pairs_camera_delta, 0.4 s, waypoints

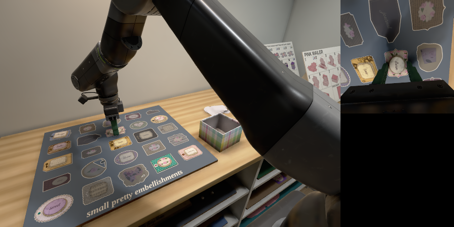R -225 62 671, 1 87 49, -36 -46 81, 47. Base. Camera 403, -1 -87 -49

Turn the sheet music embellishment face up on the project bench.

position x=+5 y=-7 z=-2 rotation rx=-0.1 ry=+0.0 rz=+0.0 | base forward=+0 left=+0 turn_left=+0.0
